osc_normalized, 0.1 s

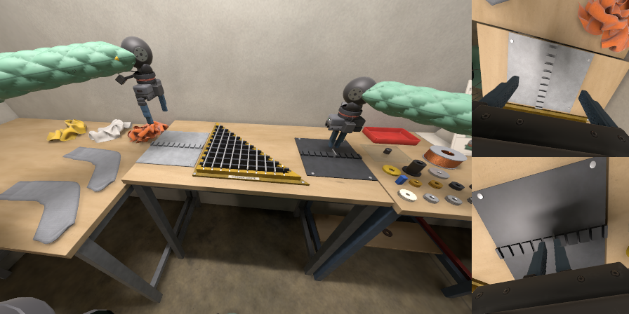R 722 -334 49, 0 0 -100, 0 -100 0, 15. L 716 392 148, 0 0 -100, 100 0 0, 110. Base. Head 6 39. Camera 146 9 416, 77 8 -63, 11 -99 0

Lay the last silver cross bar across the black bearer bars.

[0.007, -0.013, -0.011, 0.000, 0.000, 0.000, 0.73, 0.000, 0.000, 0.000, 0.000, 0.000, 0.000, -1.00, 0.000, 0.000, 0.000, 0.000, 0.000]
